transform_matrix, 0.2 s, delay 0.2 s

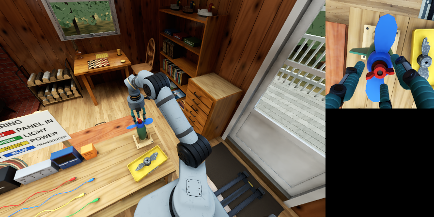R 625 18 253, 0 0 -100, -62 -78 0, 55. Camera 15 133 926, 65 -32 -69, -44 -90 0
matrix: 0.785 -0.620 0.001 0.625 -0.620 -0.785 0.001 0.018 0.000 -0.001 -1.000 0.253; gripper: 0.055

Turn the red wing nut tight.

matrix: 0.786 -0.618 0.002 0.625 -0.618 -0.786 0.002 0.017 0.000 -0.003 -1.000 0.253; gripper: 0.015
